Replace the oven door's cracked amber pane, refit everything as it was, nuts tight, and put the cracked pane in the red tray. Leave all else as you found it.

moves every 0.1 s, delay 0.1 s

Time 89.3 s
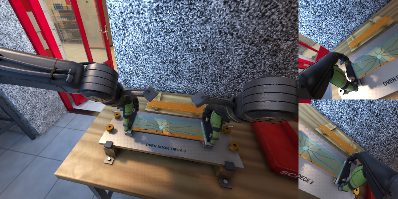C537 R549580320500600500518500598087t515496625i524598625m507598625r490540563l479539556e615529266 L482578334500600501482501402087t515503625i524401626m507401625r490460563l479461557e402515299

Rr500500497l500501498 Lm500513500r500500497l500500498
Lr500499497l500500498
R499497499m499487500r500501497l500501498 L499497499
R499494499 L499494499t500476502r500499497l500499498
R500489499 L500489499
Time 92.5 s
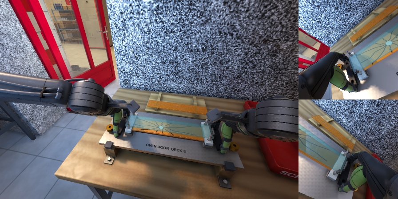C537 R559590318500600500519500598089t514494624i524598625m506598625r490543556l478542551e622537259 L472588336500600501482501402089t514506624i524401626m506402625r489457556l478458551e393524297

R500494500t500494499i500505500m500508500r500499502l500499501 L499495500t500504499i500494499m500492500r500501502l500501501
R500485500t501494499i500506499m500509500r500499504l500498504 L499486500t501505499m500492500r501503503l501501504
R498476500t501496499m500505500l501497504 L499476500t501504499i500497499r500502506l501501503
R496469499m500501500r500499506l501499505 L496469500m500499500r500500504l501501505
R489472500 L488472502r500500503e489496484
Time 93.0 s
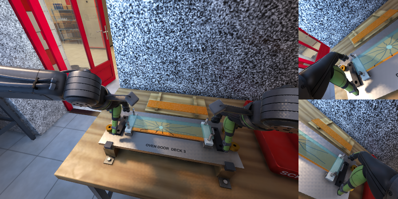C537 R558583318500600500519500598096t515487623i524605624m506607625r490542560l478539554e622535258 L471581336500600501481501402096t514512623i524395625m506393625r490460560l478460554e392523295

R477485503r500500504l500500503e484482517 L474485504r500500502l500500503
R464496506r500500502 L464496506r500500502l500500502
R453500509r500500502l500500502 L462500507r500500502
R447500510 L469500506r500500502l501500501
R446500509e453484539 L483499503r500500502l501500501
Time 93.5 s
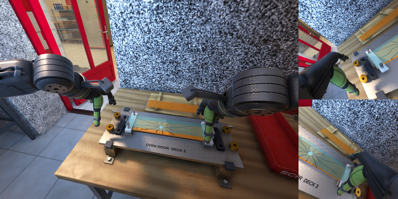C537 R538577323501600500519500598096t515487623i524606624m506607625r490541565l478539559e607524275 L455575339501600500481500402096t515512623i524394624m506393625r490459564l478460558e379531283

R450500508r500499501l501500501e454486532 L494498501
R456499507e459490526 Ll500501501
R466499505e467495519
R479499503 Lr500501501
R490499501
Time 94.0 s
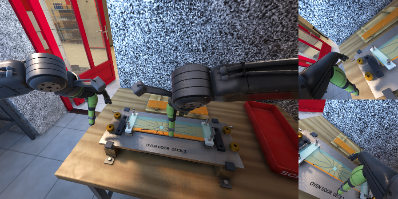C537 R517577327501600500519500598096t515487623i524606624m506607625r490540566l479539560e587519287 L453575339500600500481500402096t515512623i524394624m506393625r490459566l478461559e379533283

hold
hold
R501499499
hold
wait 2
L502499498
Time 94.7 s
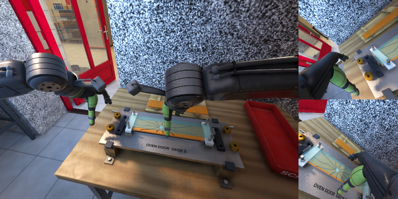C537 R516577327500600500519500598096t515487623i524606624m506607625r490540566l479539560e586519288 L453575339500600500481500402096t515512623i524394624m506393625r490460566l478461559e378533283

hold
hold
hold
R502507499t500513502i500486501m500489500
R503514499500500501500t500514502i500484501m500488500
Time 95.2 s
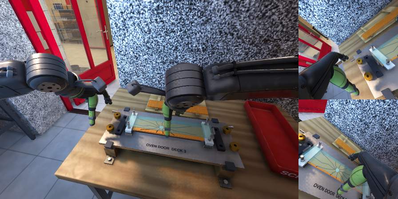C537 R516577327500600500519500598096t515488623i524605624m506607625r490540566l479539560e586519288 L453575339500600500481500402096t515512623i524394624m506393625r490460566l478461559e379532283

R503513499t500514501m500488500
R502508499m500495500
Rm500495500
R500500498t499509499i500490500m500486500
Rt500498498i500501500m500497500
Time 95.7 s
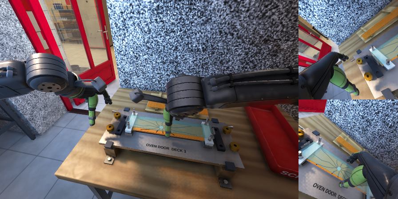C537 R516582327500600500519500598068t515506625i524588625m506589626r490540566l479539560e587522289 L453575339500600500481500402096t515512623i524394624m506393625r490460566l478461559e379532283

Ri500502500m500501500
hold
Rt500505500i500493500m500493500
R501500499t500511500i500488500m500488500
Rt500511500
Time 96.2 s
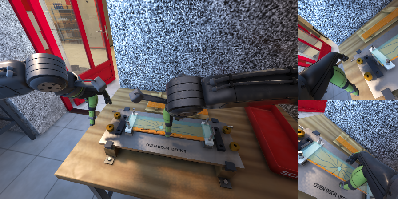C537 R516582327500600500519500598065t515506625i524586625m506586626r490540566l479539560e587522289 L453575339500600500481500402096t515512623i524394624m506393625r490460566l478461559e379532283

R501500499t500503500
Rt500501500i500499500
Rt500509499i499495500m500495499r500501498l500500498
Rt501518498i499492499m500492498r500500497
R501497499t501520497i499491499m500491497l501500497
R501495499t501521496i499489498m500488497r500500497
R501492499i499489498r500500497l501501497
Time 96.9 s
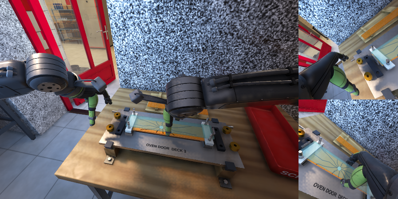C537 R517582327500600500519500598051t515513624i524579625m506579625r490540563l479539557e587522289 L453575339500600500481500402096t515512623i524394624m506393625r490460566l478461559e379532283

R500490499t501521497
R500492499r500500497l500500498
R500495499l500500498
hold
Rr500501497l500501498
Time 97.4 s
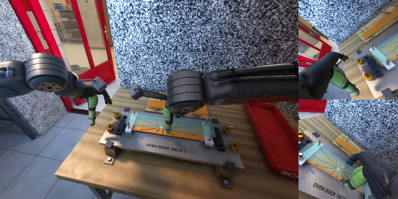C537 R516580327500600500519500598051t515512624i524578625m507578625r490540560l479540554e587521289 L453575339500600500481500402096t515512623i524394624m506393625r490460566l478461559e379532283

R501497499
R501489498
R501480498r500501499l500501499
R501478498e499488493
R501480499
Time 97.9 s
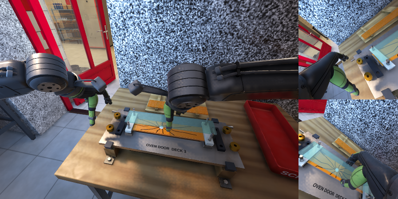C537 R516576327500600500519500598051t515512624i524578625m507578625r490541557l479541552e587519287 L453575339500600500481500402096t515512623i524394624m506393625r490460566l478461559e379532283

R502487503r499501499
R504495509
R509499521
R513499533501501500500
R516499543
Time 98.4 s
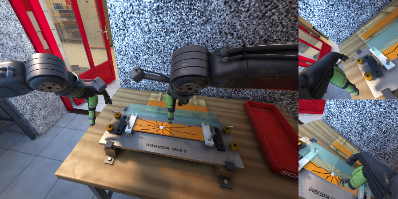C537 R518571332500600500519500598051t515512624i524578625m507578625r490542556l478542551e588518286 L453575339500600500481500402096t515512623i524394624m506393625r490460566l478461559e379532283

R517498548e499511507
R518498550e496509507
R518498550e492509509
R518498550
R518498550
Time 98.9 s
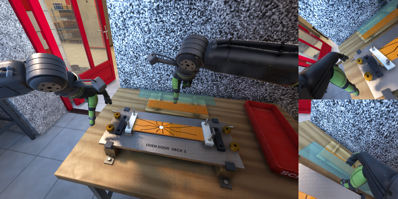C537 R528571361500600500520500598051t515512624i524578625m507578625r490542556l478542551e585525292 L453575339500600500481500402096t515512623i524394624m506393625r490460566l478461559e378532282

R517502550
R517508550
R517522548501501500500e475522516
R515536543e474527516
R511543532e480529512
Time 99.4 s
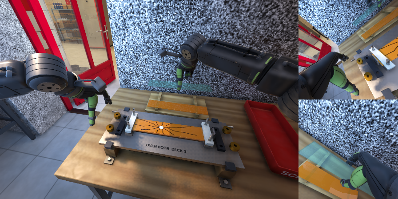C537 R537576386500600499521501598051t515512624i524578625m507578625r490542556l478542551e576534299 L453575339500600500481500402096t515512623i524394624m506393625r490460566l478461559e378532282

R507543520
R503536509
R500528502
R500519499
R501511499501500500500
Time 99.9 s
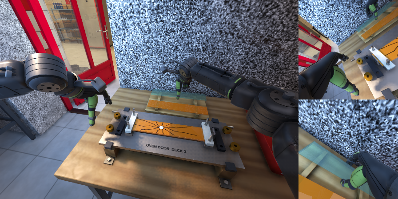C537 R540598396500600500521500598051t515512624i524578625m507578625r490542556l478542551e569547303 L453575339500600500481500402096t515512623i524394624m506393625r490460566l478461559e378532282

R501504498
R500501498
hold
hold
Rt501511499i500495500m499495499
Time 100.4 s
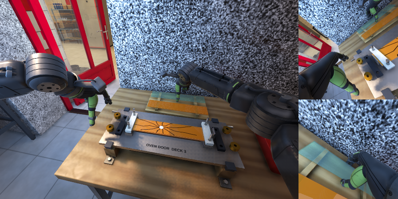C537 R540600397500600501521499598051t515512624i524578625m507578625r490542556l478542551e570549303 L453575339500600500481500402096t515512623i524394624m506393625r490460566l478461559e378532282

Rt501500500i500500501m500499500
Rt500498500i500502500m500502500
Rt500496500i500504500m500504500
Rt500491500i500511500m500512500r500499502l500499501
Rt500479499i500522500m500523500r501497503l500498504
Rt500479498i500520499m500524500r500499506l500499503
Rt500486498m500516500r500499504l501498504
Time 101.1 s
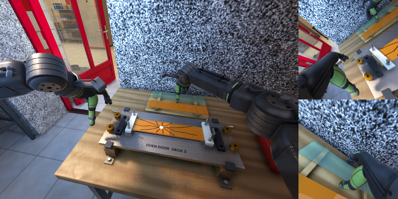C537 R540601396500600500521500598085t515496625i524596626m507596626r490540558l478540554e570549303 L453575339500600500481500402096t515512623i524394624m506393625r490460566l478461559e378532282

Rt500496499i500506498r500500503l501499504
Rr500500502l501499504
Rr500500502
Ri500501500r500500502l500500502
Rr500500502
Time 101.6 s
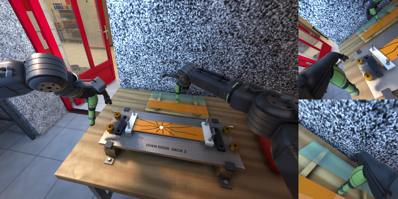C537 R540601396500600500521500598096t515488623i524606624m507607626r490540564l479539559e570549303 L453575339500600500481500402096t515512623i524394624m506393625r490460566l478461559e378532282

R501498499r500500502
R501493499
R501484499
R501472495
R502461488
R503455477e519470489
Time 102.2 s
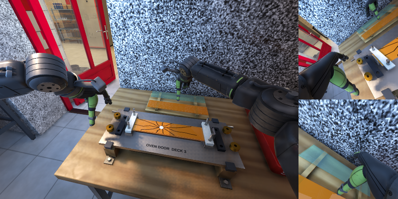C537 R540592395500600501521499598096t515488623i524606624m507607626r490540566l478539560e570546303 L453575339500600500481500402096t515512623i524394624m506393625r490460566l478461559e379532282

R505454464
R507459454
R507470448
R508483445e537482474
R508493445499499500500e535487473
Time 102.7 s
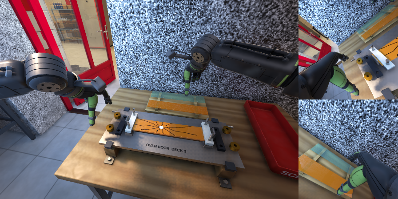C537 R543572373500600502521498598096t515488623i524606624m507607626r490540566l478539560e587531293 L453575339500600500481500402096t515512623i524394624m506393625r490460566l478461559e378532282

R507498445e532492474
R507501444e529495474
R507500444e527496473 L504499498
R508500445e525497473 L510500497
R508499446 L522501495
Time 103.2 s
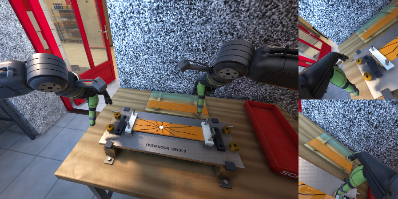C537 R546571344500600502520498598096t515488623i524606624m507607626r490540566l478539560e605525278 L454575339500600500481500402096t515512623i524394624m506393625r490460566l478461559e379532283

R507500448 L535502493
R506500456 L544503491e533470525
R505500468 L548504490e540468526
R503501481 L543503491
R501503492 L532502493
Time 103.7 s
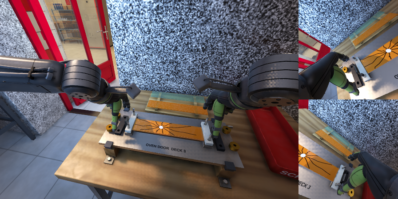C537 R549572321500600501520499598096t515488623i524606624m507607626r490540566l478539560e614525265 L477578335500600501481500402096t515512623i524394624m506393625r490460566l478461559e397517297

R499509498 L518500496
R498521500 L507499498
R499522499
R500511499
R500501499
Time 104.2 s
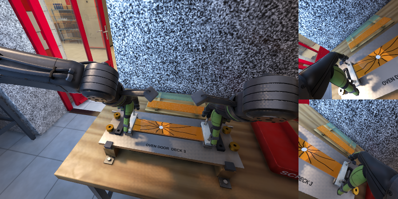C537 R549580320500600500520500598096t515488623i524606624m507607626r490540566l478539560e615529266 L482578334500600500481500402096t515512623i524394624m506393625r490460566l478461559e402515299

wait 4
L499499499
hold
L499499499
hold
hold
R499506499500499500500 L500506500
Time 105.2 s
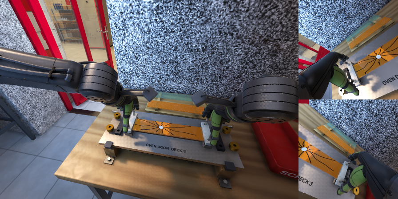C537 R549580320500600501520499598096t515488623i524606624m507607626r490540566l478539560e615529266 L482578334500600500481500402096t515512623i524394624m506393625r490460566l478461559e402515299

R498512498e499502502 L500512501
R499511498500499500500 L499511501
R499507499 L499507500
R500504499 L500504499500499500500
R500502499 L500502498
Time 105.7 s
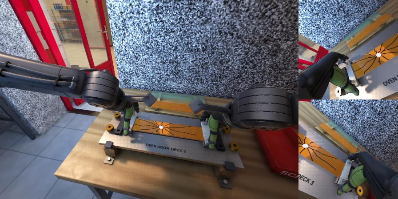C537 R549585320500600500518500598096t515488623i524606624m507607626r490540566l478539560e615530267 L482583334500600500482500402096t515512623i524394624m506393625r490460566l478461559e402517301

R500500499
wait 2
Rt500511501i500491501m500488499 Lt500488501i500512501m500512500
hold
Rt500507501i500492501m500489500 Lt500493501i500511500m500511500
Rt500504501i500498501m500499500 Lt501495502i500500501m500499500
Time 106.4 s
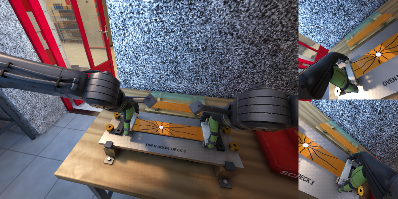C537 R548585320500600500519500598089t515494624i524599625m507598625r490540566l478539560e615530267 L481583334500600500482500402089t515506624i524403625m506402625r490460566l478461559e402517301

Rt500514503i499494502m500495501r500501498l500500498 L500499499t501485503i499504502m500503500r500499498l501499498
Rt500524503i499490502m500491501r500500497l501500497 Lt501474503i499508502m500507500r500500497
Rt501526502i499487502m500488500 Lt500475502i499512502m500510500r500500497l501499497
Rr500500497l501501497 Lt500476501i499513502m500512500r500500497
Rr500500497 Lr500500497l500500498
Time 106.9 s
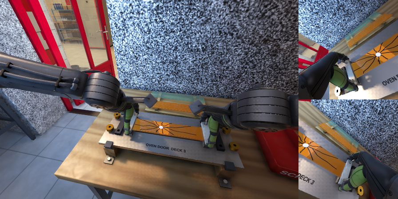C537 R548585320500600501519499598087t515497625i524599626m507599626r490540563l479539557e615530267 L482583334500600500482500402088t515503625i524401626m506401625r490460564l479460557e402517301

Rl501501498 Lr500500497l500500498
R500495499r500500497l500500498 L500495500r500500497l500500498
R500489499 L500489500
R500481499r500501497l500500498 L500481500m500511500r500499497l500499498e498492492
R500475499 L500474500e498489490
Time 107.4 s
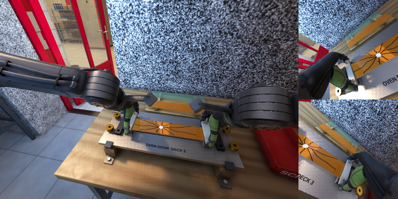C537 R549582320500600500519500598087t515497625i524599626m507598625r490540559l479540554e615529266 L481581334500600500482500402087t515504625i523402626m506402625r490460560l479460554e402515300

R500478498 L500477500
R499488499r499501499l500501499 L500487499r500499498l500499498
hold
L500499500
Rm499487500r500501499l500501499 Lr499499499
